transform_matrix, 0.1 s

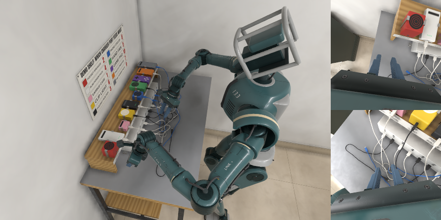R 466 -37 169, 32 38 -87, 77 -63 1, 29. L 533 322 204, 43 0 -90, 1 -100 0, 28. Base. Camera 250 794 1060, 17 -69 -71, -97 -23 -1
right matrix: 0.547 0.774 0.319 0.466 0.675 -0.633 0.380 -0.037 0.496 0.008 -0.868 0.169; gripper: 0.029
left matrix: 0.903 0.005 0.430 0.533 0.005 -1.000 0.001 0.322 0.430 0.001 -0.903 0.204; gripper: 0.028
base: 0.000 0.000 0.000

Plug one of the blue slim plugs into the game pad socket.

right matrix: 0.474 0.837 0.273 0.463 0.724 -0.547 0.420 0.015 0.501 -0.001 -0.866 0.158
left matrix: 0.903 0.005 0.430 0.534 0.005 -1.000 0.000 0.322 0.430 0.002 -0.903 0.203
